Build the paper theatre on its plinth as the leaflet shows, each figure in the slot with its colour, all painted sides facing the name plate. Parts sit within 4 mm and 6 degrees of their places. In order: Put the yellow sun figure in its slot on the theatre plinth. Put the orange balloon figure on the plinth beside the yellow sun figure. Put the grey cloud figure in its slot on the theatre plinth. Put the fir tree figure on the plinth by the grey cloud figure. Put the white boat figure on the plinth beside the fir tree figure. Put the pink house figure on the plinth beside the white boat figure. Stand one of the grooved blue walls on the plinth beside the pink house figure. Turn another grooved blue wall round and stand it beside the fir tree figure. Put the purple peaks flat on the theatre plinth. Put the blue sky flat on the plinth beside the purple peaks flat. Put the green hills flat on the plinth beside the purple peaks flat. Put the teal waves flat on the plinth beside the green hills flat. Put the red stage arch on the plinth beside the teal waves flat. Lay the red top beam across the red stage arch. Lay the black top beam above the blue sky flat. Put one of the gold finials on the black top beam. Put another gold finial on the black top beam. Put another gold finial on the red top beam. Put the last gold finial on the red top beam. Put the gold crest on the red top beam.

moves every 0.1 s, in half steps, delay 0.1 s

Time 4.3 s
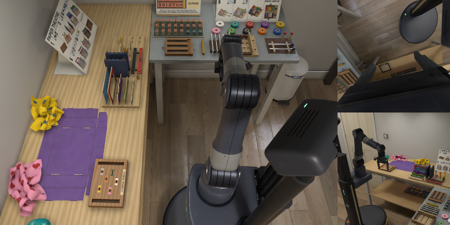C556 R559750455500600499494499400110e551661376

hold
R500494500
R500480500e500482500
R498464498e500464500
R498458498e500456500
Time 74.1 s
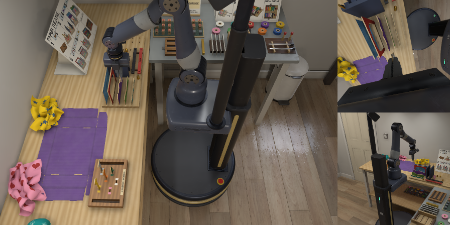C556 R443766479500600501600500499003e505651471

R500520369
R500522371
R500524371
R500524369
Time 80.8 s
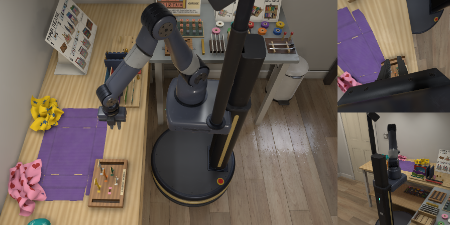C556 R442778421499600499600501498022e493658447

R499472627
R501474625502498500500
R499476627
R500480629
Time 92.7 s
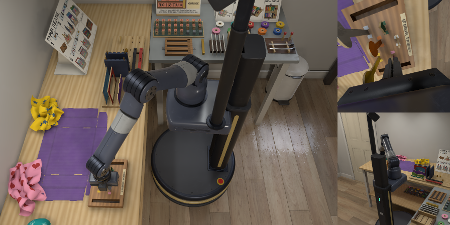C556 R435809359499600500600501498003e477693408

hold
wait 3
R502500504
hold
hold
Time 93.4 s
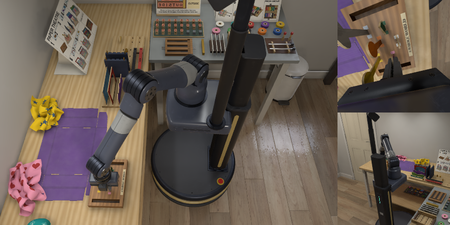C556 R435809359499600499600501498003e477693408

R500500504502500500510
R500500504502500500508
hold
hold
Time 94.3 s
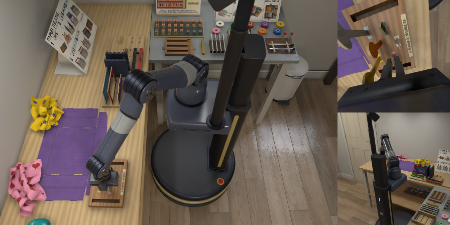C556 R435808360499600500600501498011e477693408

R502428504
R502432518500504500500
R500446538500508500516
R497458571500516500500
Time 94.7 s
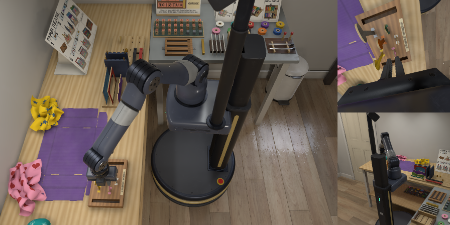C556 R436795361499600500600501497011e480685413

R497466601500524500500
R497472619500530500500
R497476623500532500500
R497480623500530500500
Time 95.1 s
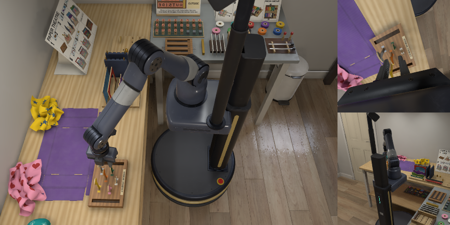C556 R435787381499600500598501480027e482673425

R497482623502530498500
R497484625502530498500
R495484625502530500500
R495486625500530500500
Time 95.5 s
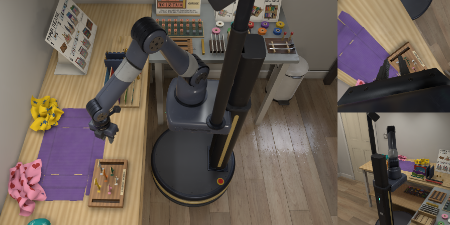C556 R434783408500600500591500458027e485664440

R497488625500532500500
R497488625502532500500
R495488625502530500500
R495490625502530500500
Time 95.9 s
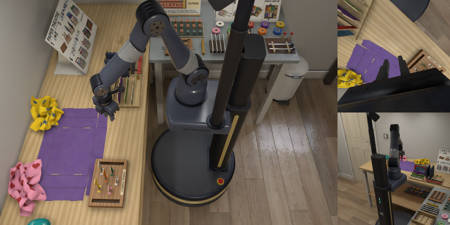C556 R433780435500600500578500437027e488659454

R495490627502530500500
R495492627502530500500
R495492625500530500500
R495494627500532500500
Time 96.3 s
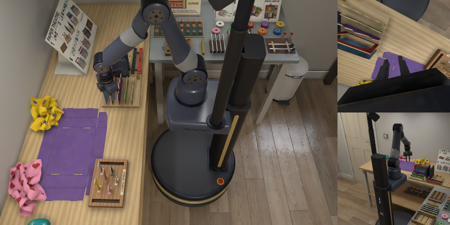C556 R432778462500600500562500421027e489657466

R495494627502532500500
R494496627502530500500
R494496629502530500500
R494498629502530500500
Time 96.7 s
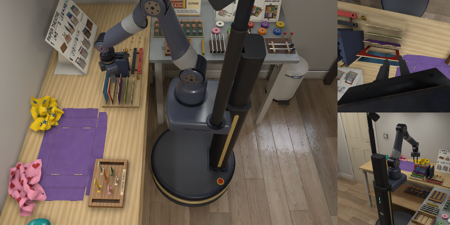C556 R432777490500600499541499409027e489657477

R495500625502530500500
R495502625502532500500
R495504625502532500500
R496508615500528500500
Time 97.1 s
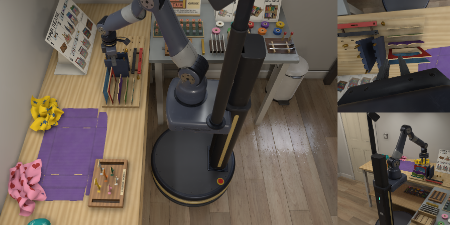C556 R431777517500600499518499402027e486661489

R496514597500522500500
R497522567502516500500
R498524534502508500500
R499520514
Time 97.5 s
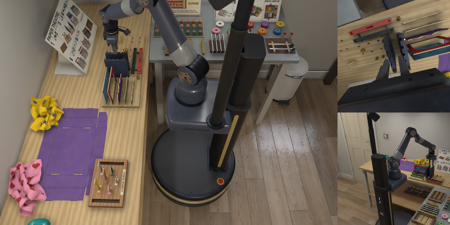C556 R430780538500600499501499400027e483667500

R500514504
hold
hold
hold
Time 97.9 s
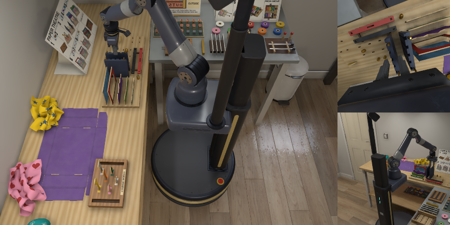C556 R430784540500600499500499400027e481669502

hold
hold
R500500498500502500500
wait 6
R502514500500498500500
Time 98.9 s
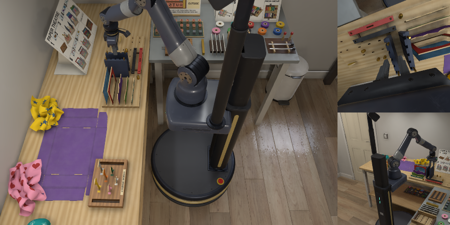C556 R430784540500600499499499400027e481669502

R502532502
R500540502
R500536502502500500500
R502526500
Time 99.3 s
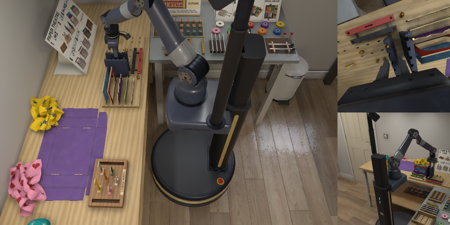C556 R430789540500600499500499400027e478672504

R502514498500500500500
hold
R500500500
R500500500500500500473
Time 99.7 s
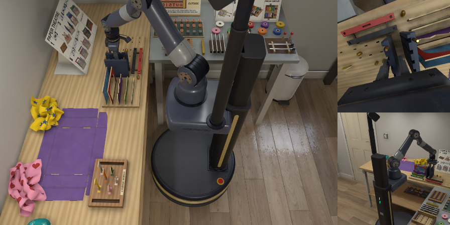C556 R430794540501600500500500400027e477674505

hold
R502498500
hold
hold
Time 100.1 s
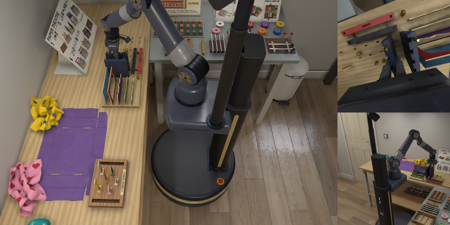C556 R430794540501600500500500400015e477674505

hold
R502482500
R502464498
R502440498
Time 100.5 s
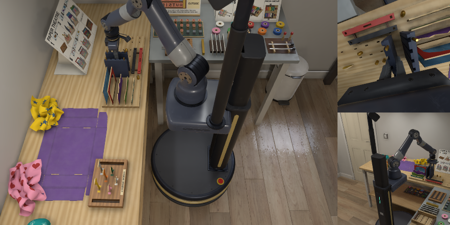C556 R430791540501600500500500400014e477673505

R502418500
R502394500
R502380498
R502376498
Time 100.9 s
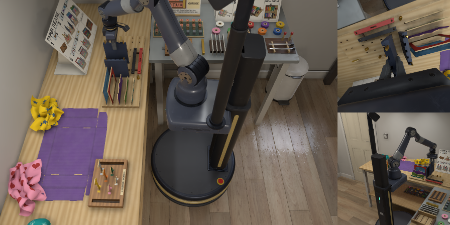C556 R430772540501600500500500400014e484666500

R502390496
R502414478
R503438451
R503456415
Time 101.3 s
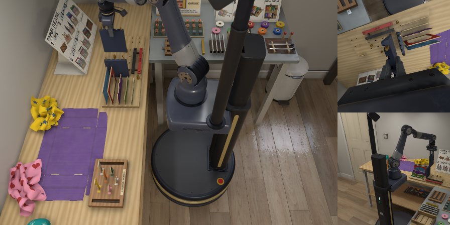C556 R430750536501600500500500400014e493659493

R504470387
R505478373
R504484369
R502488371
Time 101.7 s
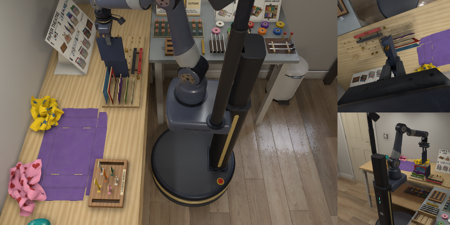C556 R430744512501600500500500400014e500653481

R502490369
R504494371
R504496369498500502500
R502498371
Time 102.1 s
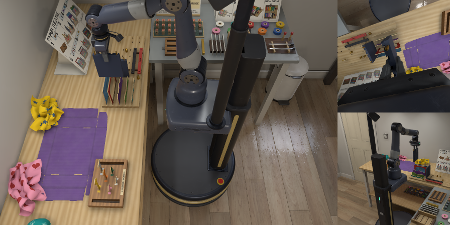C556 R431742483501600501500501400014e507651472

R502500369
R502502369
R504502369
R504504369498502500500
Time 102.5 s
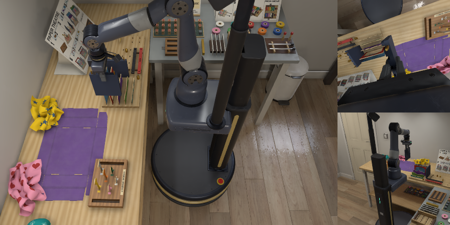C556 R431742454500600501500501400014e509650466

R502506371
R502506369
R502508369
R502510371
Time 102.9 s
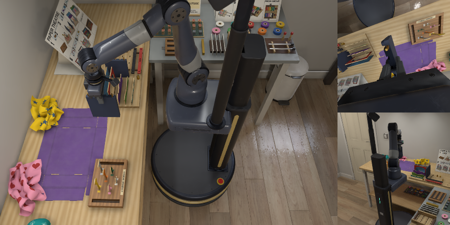C556 R432744426500600501499501400014e504652458

R502512369
R502514371
R502516371
R502520371
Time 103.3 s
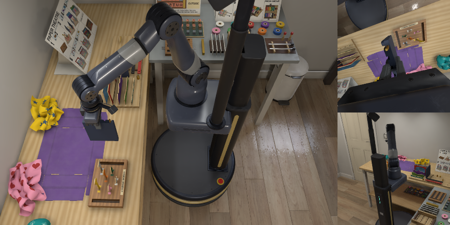C556 R432747397500600501499501400014e497657446

R503522373
R503526375
R503532375
R503542377
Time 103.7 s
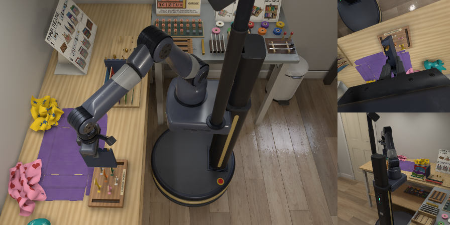C556 R433752369500600501499501400014e490666430

R502554389
R502570423
R500584458498502502500
R498592484
